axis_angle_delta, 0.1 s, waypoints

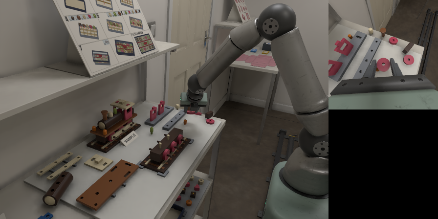R 536 -196 81, 27 -55 -79, -88 -47 2, 38. Base. Camera 164 837 591, 40 -81 -43, -89 -46 4

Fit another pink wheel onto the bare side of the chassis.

position: 1.9 6.3 1.1; rotation: 0.50 0.38 0.78 17.8; gripper: 3.3
base: 0.0 -0.1 0.0
